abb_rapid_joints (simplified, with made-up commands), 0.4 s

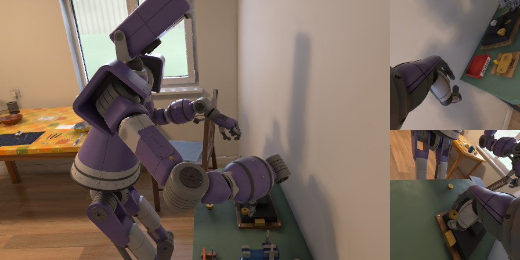R joints 62 43 -59 83 96 -86 -96, 403 -180 60, 0 -1 -100, -58 82 -1, 31, tips 15 24 125, 23 70 125, 6 70 125, -10 40 66. L joints 4 36 4 127 43 -56 -22, 418 238 125, 34 4 -94, -77 59 -25, 9, tips 17 -30 106, 18 -64 107, 6 -44 74, -10 -40 66. Torso joints 493. Base. Camera 266 -961 686, -2 92 -38, 100 -1 -6
T_ROB_R: MoveAbsJ [62.4,43.3,-59.1,83.4,96.0,-86.4,-95.6], v10, fine, tool0;
T_ROB_R: g_MoveTo 31.0;
T_ROB_R: Set_thumb [14.8,23.7,124.5];
T_ROB_R: Set_index [23.4,69.8,125.4];
T_ROB_R: Set_middle [6.4,69.7,125.0];
T_ROB_R: Set_ring [-9.9,40.1,65.5];
T_ROB_L: MoveAbsJ [4.0,35.5,4.5,127.1,42.9,-56.3,-22.5], v10, fine, tool0;
T_ROB_L: g_MoveTo 9.3;
T_ROB_L: Set_thumb [17.5,-29.5,106.2];
T_ROB_L: Set_index [17.8,-64.0,107.5];
T_ROB_L: Set_middle [6.2,-43.6,74.4];
T_ROB_L: Set_ring [-10.0,-40.5,65.9];
Set_torso [493.3];
Set_base [0.0,0.0,0.0];

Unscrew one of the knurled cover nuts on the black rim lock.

T_ROB_R: MoveAbsJ [49.5,57.1,-53.9,103.2,85.7,-53.7,-47.3], v200, fine, tool0;
T_ROB_R: g_MoveTo 30.7;
T_ROB_R: Set_thumb [14.6,23.8,124.6];
T_ROB_R: Set_index [23.8,69.7,125.4];
T_ROB_R: Set_middle [6.4,69.4,124.9];
T_ROB_R: Set_ring [-9.9,40.3,65.9];
T_ROB_L: MoveAbsJ [4.1,35.5,4.5,127.2,42.9,-56.4,-22.5], v10, fine, tool0;
T_ROB_L: g_MoveTo 9.5;
T_ROB_L: Set_thumb [17.5,-29.4,106.3];
T_ROB_L: Set_index [17.7,-64.1,107.5];
T_ROB_L: Set_middle [6.2,-43.7,74.2];
T_ROB_L: Set_ring [-10.0,-40.3,66.0];
